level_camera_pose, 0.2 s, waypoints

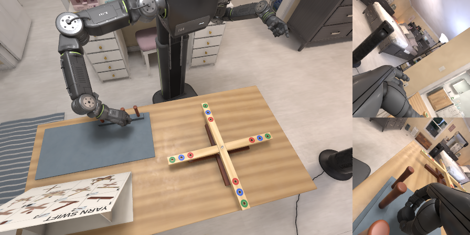R -246 694 359, 0 100 0, 100 0 7, 25, tips 13 20 104, 21 57 106, 5 57 105, -8 33 49, -18 33 44. L 515 498 765, -36 -3 -93, -91 -19 36, 61, tips 13 11 103, 13 -89 104, 5 -37 62, -8 -34 56, -18 -33 50. Base. Camera 767, 1 88 48, 100 -1 0
R438674340500600500600500507025t500500500i500500500m500500500r500500500l500500500 L629625441464497407409481536061t500500500i500500500m500500500r500500500l500500500 B500500500

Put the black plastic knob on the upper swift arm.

R438673340500600500600500507009t501513497i499493498m500494498r500501499l500501499 L629625441464497407409481536060l499500500
